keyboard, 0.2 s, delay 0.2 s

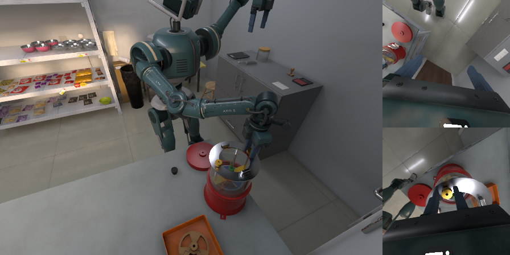R 230 501 441, 0 100 0, 14 0 -99, 33. L 325 198 972, 0 100 0, 70 0 72, 110. Base. Camera 775, 1 66 75, 100 -1 0

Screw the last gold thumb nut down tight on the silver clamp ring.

R> q18
